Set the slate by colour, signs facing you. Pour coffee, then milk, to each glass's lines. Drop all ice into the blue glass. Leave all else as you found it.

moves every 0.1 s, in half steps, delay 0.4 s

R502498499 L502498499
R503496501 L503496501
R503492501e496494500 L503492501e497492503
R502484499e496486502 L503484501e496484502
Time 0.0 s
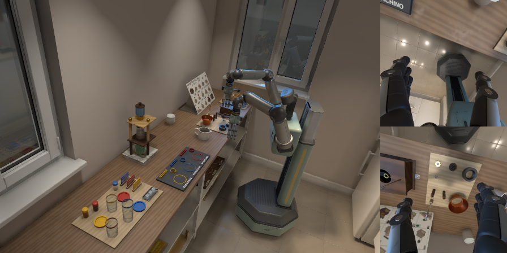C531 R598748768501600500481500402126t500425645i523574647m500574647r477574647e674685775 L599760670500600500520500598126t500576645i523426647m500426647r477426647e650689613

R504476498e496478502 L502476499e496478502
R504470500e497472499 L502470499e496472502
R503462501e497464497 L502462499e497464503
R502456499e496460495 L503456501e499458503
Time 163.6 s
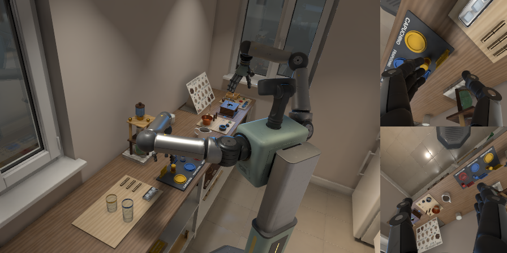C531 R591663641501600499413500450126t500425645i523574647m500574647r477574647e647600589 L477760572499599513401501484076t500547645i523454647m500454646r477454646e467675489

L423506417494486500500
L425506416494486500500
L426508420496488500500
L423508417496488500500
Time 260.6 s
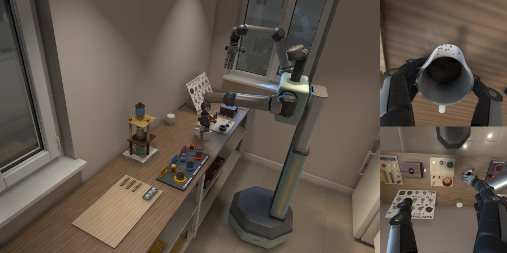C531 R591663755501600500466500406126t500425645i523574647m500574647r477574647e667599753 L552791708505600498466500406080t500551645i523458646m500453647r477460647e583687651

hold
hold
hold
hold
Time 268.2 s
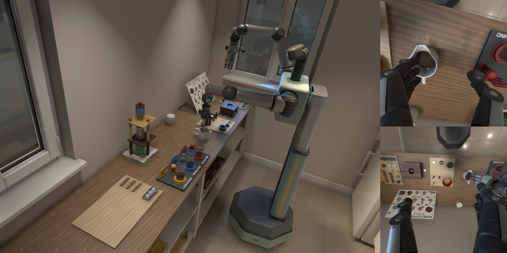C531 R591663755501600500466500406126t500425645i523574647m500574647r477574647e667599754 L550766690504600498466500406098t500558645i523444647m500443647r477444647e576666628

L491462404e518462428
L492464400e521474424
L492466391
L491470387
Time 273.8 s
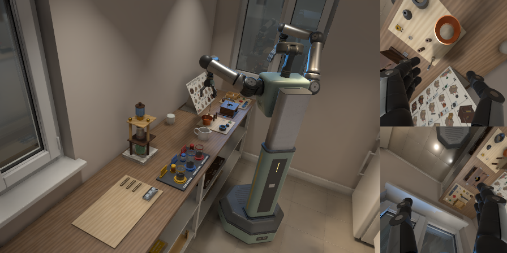C531 R698663810500600499402500481126t500425645i523574647m500574647r477574647e735599744 L559742784501600495402500481095t500557645i523446647m500445647r477445647e541650718

L394518457e479514459
L388528453
L393534455501502502500
L398538457
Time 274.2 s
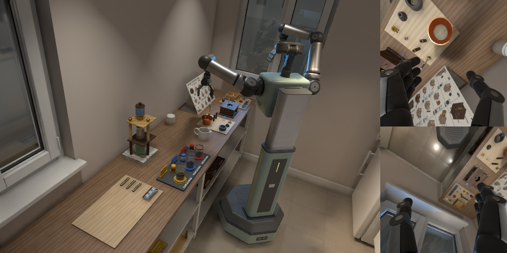C531 R698663811500600499402500481126t500425645i523574647m500574647r477574647e735599744 L548741779501600495402500482095t500557645i523446647m500445647r477445647e537652711

L406540460501502502500
L411540463
L414544464
L417546465501502502500e497534508
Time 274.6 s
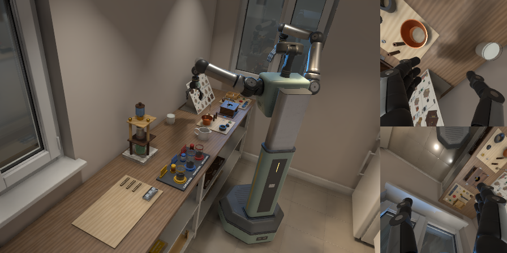C531 R698663810500600499402500481126t500425645i523574647m500574647r477574647e735599744 L526747771501600495402500482095t500557645i523446647m500445647r477445647e534655704

L417550465e499546518
L421552465e504548526
Re493502503 L433550469501502502500e506540530
L450542479501502502500e506536530
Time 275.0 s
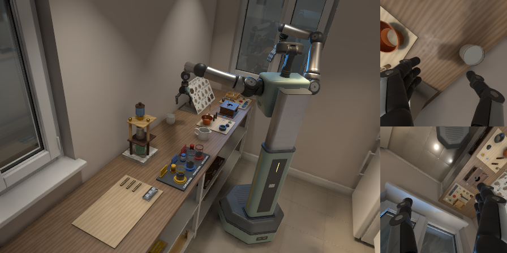C531 R698663810500600499402500481126t500425645i523574647m500574647r477574647e735599744 L506756763501600495401500483095t500557645i523446647m500445647r477445647e532661701

L471528486e508530525
L488518492
L498506496
hold
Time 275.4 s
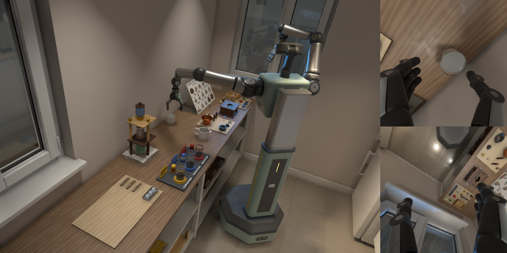C531 R698663811501600499402500481126t500425645i523574647m500574647r477574647e735599744 L487769756501600495401501485095t500557645i523446647m500445647r477445647e532672706

hold
hold
hold
hold
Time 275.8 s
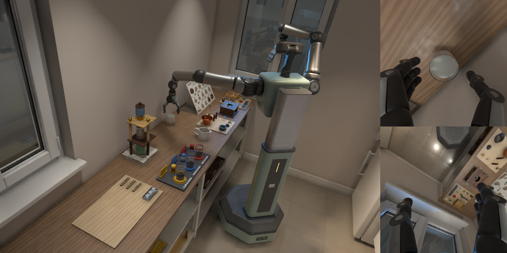C531 R698663811500600499402500481126t500425645i523574647m500574647r477574647e735599744 L484773755501600495401500485095t500557645i523446647m500445647r477445647e532674708

L506496498
L506496500
hold
hold
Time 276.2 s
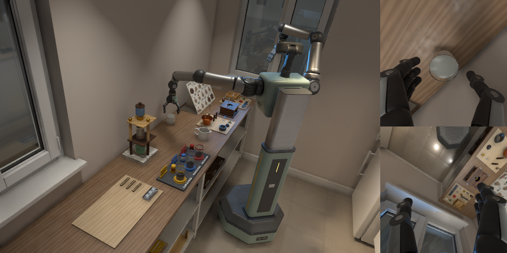C531 R698663810500600499402500481126t500425645i523574647m500574647r477574647e735599744 L484773755501600495401500485095t500557645i523446647m500445647r477445647e532674708

hold
L504504498
L502512499
L500522500
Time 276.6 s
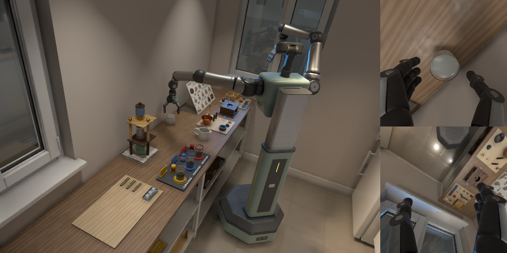C531 R698663810500600499402500481126t500425645i523574647m500574647r477574647e735599744 L484773755501600495401500485095t500557645i523446647m500445647r477445647e532674707

L500530500
L502534499
L502536499
L504536498e509536522
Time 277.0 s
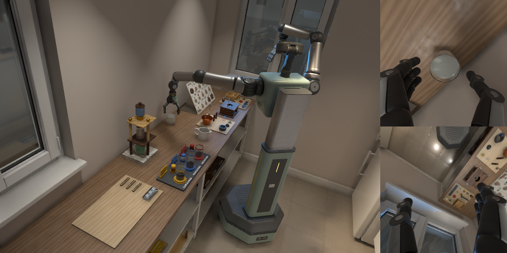C531 R698663810500600499402500481126t500425645i523574647m500574647r477574647e735599744 L484775755501600495401500484095t500557645i523446647m500445647r477445647e533676709

L504532498e510534520
L502524495
L503514497
L504504498
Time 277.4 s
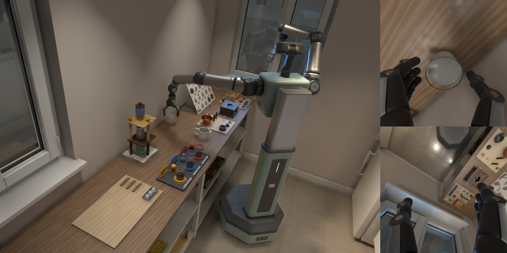C531 R698663811500600499402500481126t500425645i523574647m500574647r477574647e735599744 L484782755501600495401500484095t500557645i523446647m500445647r477445647e534680711

hold
hold
Lt500496500i500503500m500503500r500503500
Lt500492500i500507500m500506500r500506500
